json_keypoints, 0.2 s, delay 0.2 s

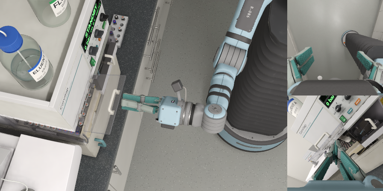R 512 -513 1284, 0 -100 -4, -65 3 -76, 0. L 261 440 1434, 0 0 -100, 0 -100 0, 120. Camera 827 -338 2226, -34 -14 -93, -23 97 -6
{"right": {"points": [511.6, -393.1, 1288.9, 518.6, -513.3, 1291.5, 505.5, -512.7, 1276.3]}, "left": {"points": [261.5, 440.0, 1554.3, 261.4, 370.1, 1434.2, 261.4, 510.1, 1434.4]}}

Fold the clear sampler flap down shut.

{"right": {"points": [554.8, -399.9, 1356.7, 581.9, -517.2, 1356.2, 566.7, -518.9, 1343.3]}, "left": {"points": [261.0, 438.9, 1554.8, 261.0, 368.9, 1434.8, 261.0, 508.9, 1434.8]}}
